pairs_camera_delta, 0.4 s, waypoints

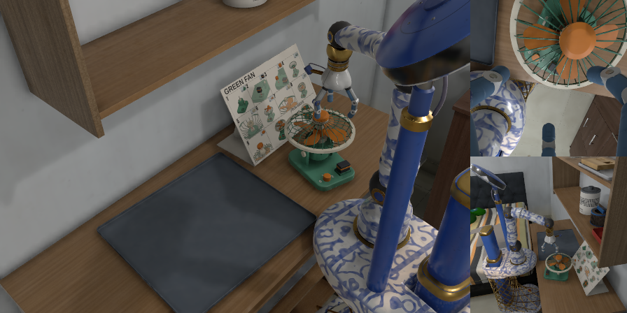R 303 -148 1542, 4 76 65, 87 -35 35, 98, tips 0 -57 147, 49 28 147, -49 28 147. Base. Camera 1190, -4 -76 -65

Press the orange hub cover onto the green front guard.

position x=+8 y=+9 z=-18 rotation rx=-0.6 ry=+0.2 rz=-0.2 grip=+5 thumb thumb_x=+0 thumb_y=-2 thumb_z=+0 index index_x=+2 index_y=+2 index_z=+0 middle middle_x=-3 middle_y=+2 middle_z=+0 | base forward=+0 left=+0 turn_left=+0.0
